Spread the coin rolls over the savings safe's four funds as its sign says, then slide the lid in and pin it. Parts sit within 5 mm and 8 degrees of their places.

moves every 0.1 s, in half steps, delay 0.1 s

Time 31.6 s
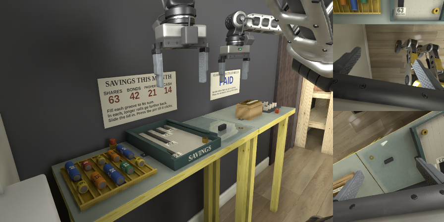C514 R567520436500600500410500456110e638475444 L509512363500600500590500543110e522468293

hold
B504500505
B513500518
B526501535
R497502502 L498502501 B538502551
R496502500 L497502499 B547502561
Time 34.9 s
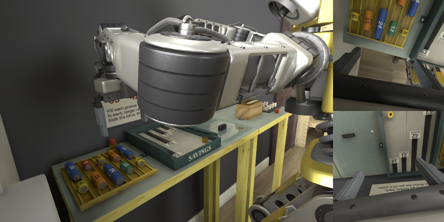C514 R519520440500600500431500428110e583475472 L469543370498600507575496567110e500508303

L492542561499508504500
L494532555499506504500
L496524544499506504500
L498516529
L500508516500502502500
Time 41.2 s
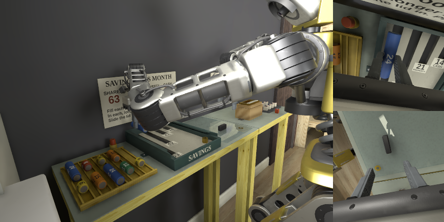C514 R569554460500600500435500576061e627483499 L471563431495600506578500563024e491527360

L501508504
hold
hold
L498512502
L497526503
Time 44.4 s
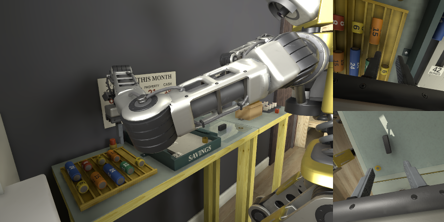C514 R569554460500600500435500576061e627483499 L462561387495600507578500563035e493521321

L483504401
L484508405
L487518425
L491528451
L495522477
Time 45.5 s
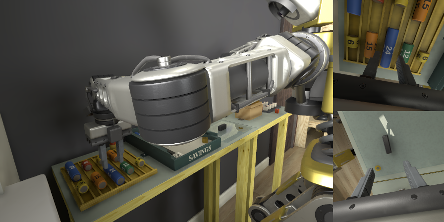C514 R569554460500600500435500576061e627483499 L458570368495600506577500563035e500512304

L497534503
L500520500
hold
hold
L500500500500500500465
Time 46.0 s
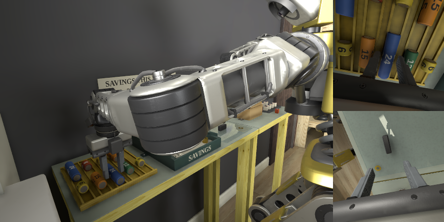C514 R569554460500600500435500576061e627483499 L457575369495600506577500564035e500514305

hold
hold
hold
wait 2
L500474500
L501448504
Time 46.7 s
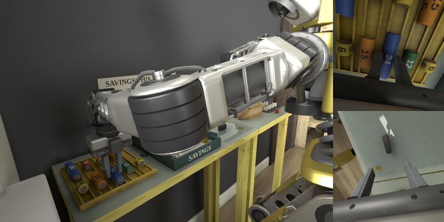C514 R569554460500600500435500576061e627483499 L458574369495600506577500564024e500513305

L508424519
L523420538500502500500
L538442559
L550472577
L555494586
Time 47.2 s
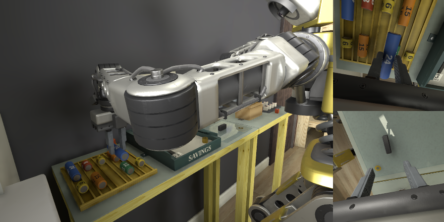C514 R569554460500600500435500576061e627483499 L465558380495600506578500563024e496516312

L557498587
L557500587
L557500587500502500500e481528578
L555506586e485522579
L551512581e488510571
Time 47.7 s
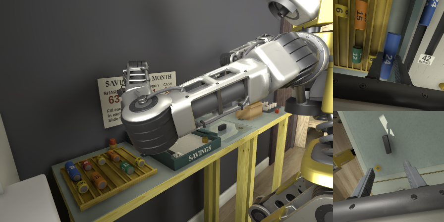C514 R569554460500600500435500576061e627483499 L480559404495600506578500563024e491525332

L538526559e493506551
L525534535
L511526514
hold
hold
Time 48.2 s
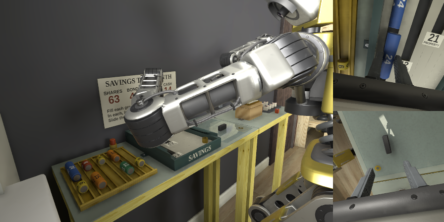C514 R569554460500600500435500576061e627483499 L486565413495600506578500562024e490527339

hold
L497510503
L493524506
L494530508
L495526505
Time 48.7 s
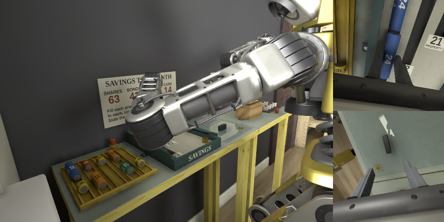C514 R569554460500600500435500576061e627483499 L485569414495600506578500563024e491529340

L498522502
L500518502
L500510500
L500500500
hold
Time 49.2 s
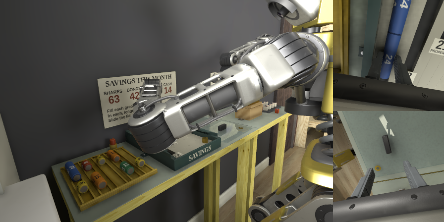C514 R569554460500600500435500576061e627483499 L485574414495600506578500563024e492530339

hold
hold
L500500500500500500510
L500500500500500500505
hold
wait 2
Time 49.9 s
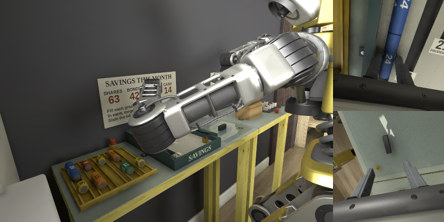C514 R569554460500600500435500576061e627483499 L485574414495600506578500563029e492530339

hold
L500472500
L493444497500500500503
L467434483
L437446467
L414468454500498500500
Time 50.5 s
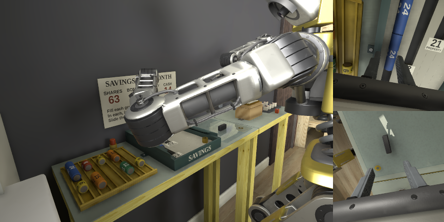C514 R569554460500600500435500576061e627483499 L478562411495600506578500563032e490525338

L404492448500498500503
L399502445
L402508449
L421520461
L447530473
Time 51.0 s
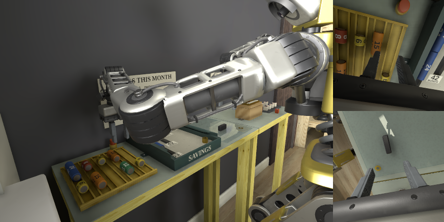C514 R569554460500600500435500576061e627483499 L453562398496600506577499563035e490522332

L474522485498500502500
hold
L500502500
hold
hold
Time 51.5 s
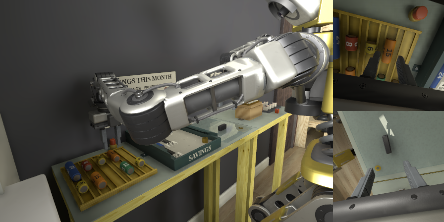C514 R569554460500600500435500576061e627483499 L450565396495600506577500563035e490522332

hold
L500520502
L500540502
L500544500
L500534500e503504495
L500520500
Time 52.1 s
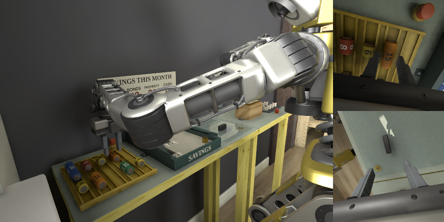C514 R569554460500600500435500576061e627483499 L450574396495600506578500563035e491524332

hold
hold
L500500502502500500465
hold
L500500500500500500500
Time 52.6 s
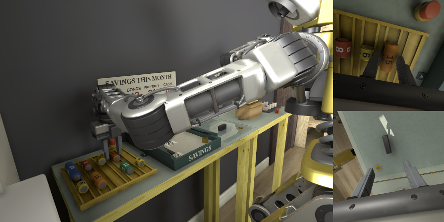C514 R569554460500600500435500576061e627483499 L450574396495600507577500563024e491524331

hold
hold
hold
L500472500
L506442501
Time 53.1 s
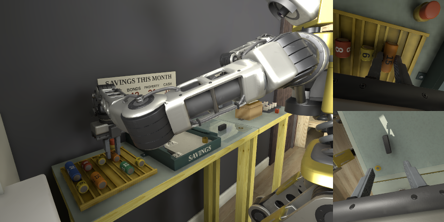C514 R569554460500600500435500576061e627483499 L450571396495600506577500563024e490524331

L529420502
L558420501
L585448503
L606480504
L614498505
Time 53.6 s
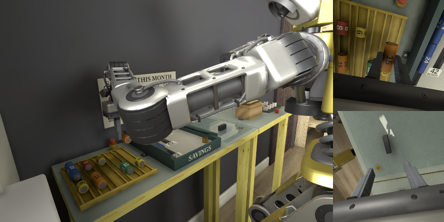C514 R569554460500600500435500576061e627483499 L467558397494600506577501563024e491520326

L615502502
L616506504500502498500
L610512503
L585526503
L556538502
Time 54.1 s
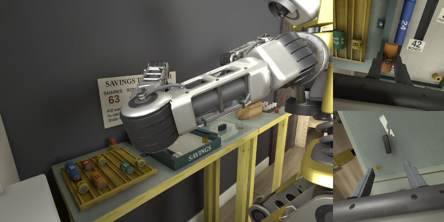C514 R569554460500600500435500576061e627483499 L494561398494600506578501563024e492523324

L527530502500500498500
hold
hold
hold
L497514503
L495528505
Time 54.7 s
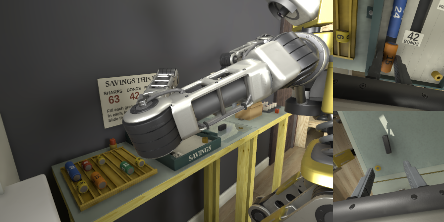C514 R569554460500600500435500576061e627483499 L497566398495600506578500563024e493525324

L495532505
L495526505
L498524502
L500520500
L500510500
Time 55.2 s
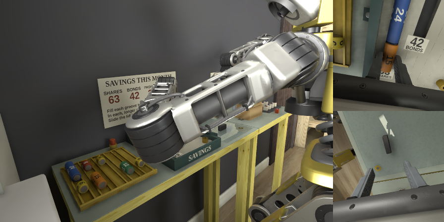C514 R569554460500600500435500576061e627483499 L497573399495600506578500563024e494528324

hold
hold
hold
L500500500500500500510
L500500500500500500506
hold
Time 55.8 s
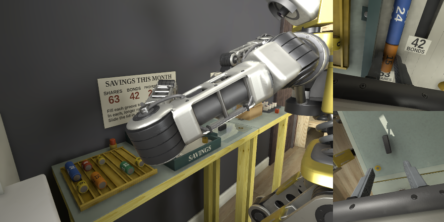C514 R569554460500600500435500576061e627483499 L497574399495600506578500563031e494528324

hold
hold
hold
L500472500e494486499
L493444497e490474502
L466434487
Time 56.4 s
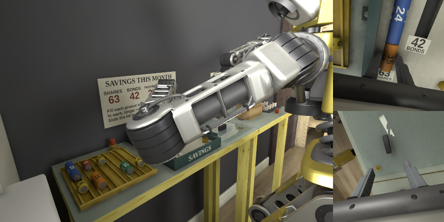C514 R569554460500600500435500576061e627483499 L496568399495600506578500563030e493525324

L435444476
L410468467
L397490464500500500503
L393500463
L393502461
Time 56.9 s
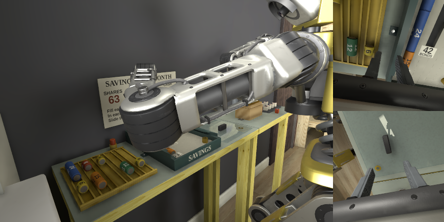C514 R569554460500600500435500576061e627483499 L473560391496600506578500563033e493518318

L393502461500498502500
L393502461
L393502463
L393502463500500502503
L393504463
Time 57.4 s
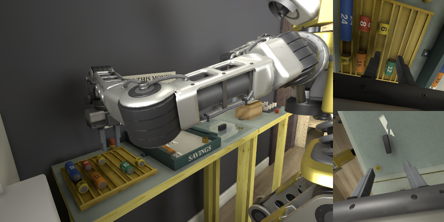C514 R569554460500600500435500576061e627483499 L447561381496600506577499563033e492518321

L395506465
L418520472
L444530480
L471524490
hold
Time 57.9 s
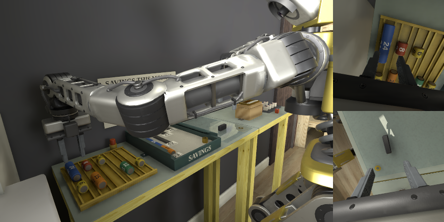C514 R569554460500600500435500576061e627483499 L426565374496600507577499563036e489518331

hold
hold
L495520505
L490540510498500502500
L492544510
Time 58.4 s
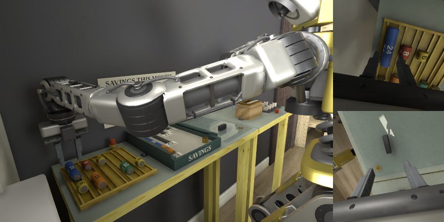C514 R569554460500600500435500576061e627483499 L425570375495600506578500563036e489519333

L495536505
L498520500
hold
L500500500
L500500500500500500464
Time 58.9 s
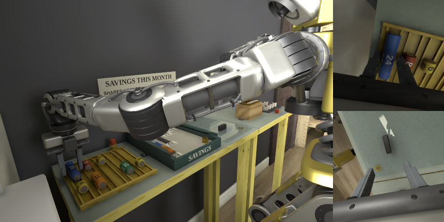C514 R569554460500600500435500576061e627483499 L424575375494600506578501563036e489521335

hold
hold
hold
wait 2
L500476500
L503448503
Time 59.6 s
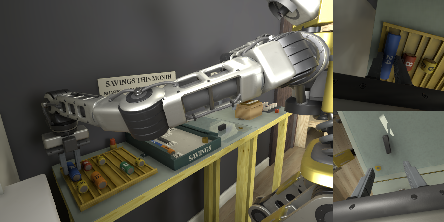C514 R569554460500600500435500576061e627483499 L424573375495600506578501563024e489521334

L512424516
L528418531e494472493
L545440551
L559470569
L567492579502500498500
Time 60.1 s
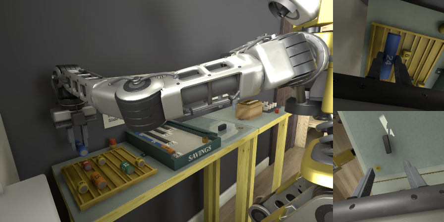C514 R569554460500600500435500576061e627483499 L435558388494600506577501563024e488517334

L567498579
L567500579
L567500579
L567500579
L567498577e500510543
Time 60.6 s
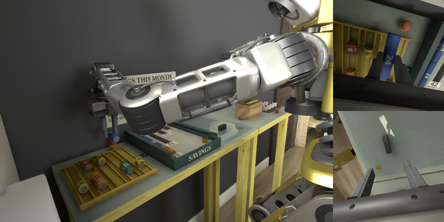C514 R569554460500600500435500576061e627483499 L453558409495600506577500563024e488521342

L567498577e501508547
L567498577e502506553
L567498579e505506558
L567500579
L567504577502502498500
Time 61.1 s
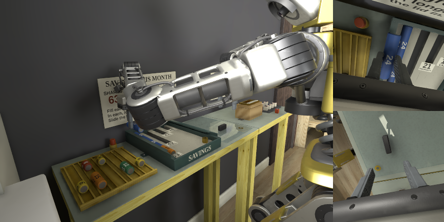C514 R569554460500600500435500576061e627483499 L471558430495600506577500563024e489523357

L562512572
L547526553500500500500
L528534531
L511524514
L503508503
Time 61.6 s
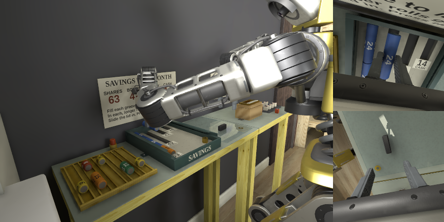C514 R569554460500600500435500576061e627483499 L480565440495600506578500563024e493527367

hold
hold
L498512500
L497526503
L497532503
